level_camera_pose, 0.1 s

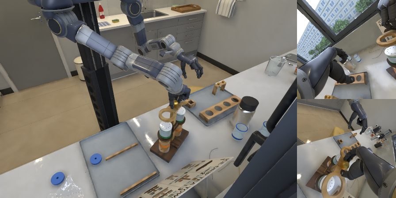R 115 495 562, 0 100 -1, 56 1 83, 35, tips 15 22 125, 24 72 126, 6 72 126, -10 40 66, -21 39 59. L 237 489 781, 32 90 -28, -68 43 60, 72, tips 15 -3 125, 24 -90 125, 6 -90 125, -10 -40 66, -22 -39 59. Base. Camera 800, -1 64 77, 100 1 0
R529624391500600499556501583035t500500500i500500500m500500500r500500500l500500500 L559622445532590472432543560072t500500500i500500500m500500500r500500500l500500500 B500500500

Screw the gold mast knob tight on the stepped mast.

R528624390500600500540500592025t500506500i500494500m500494500r500501500l501500500 L559622445532591472432543560073t500501500
